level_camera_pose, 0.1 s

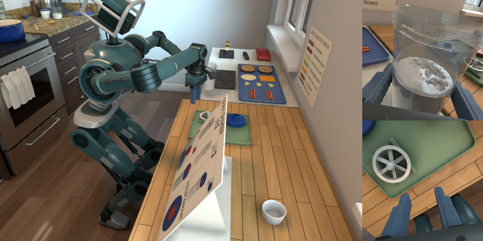R 66 515 1038, 0 100 0, -53 0 -85, 35. L 151 549 1346, 61 21 -77, -78 1 -62, 77. Base. Camera 643, 0 52 86, 100 -1 0
R517629510500600500447500415035 L538637586561521423422501438077 B500500500

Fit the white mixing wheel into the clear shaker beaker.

R520631513500600500441500420035 L539638573554521419417500444067
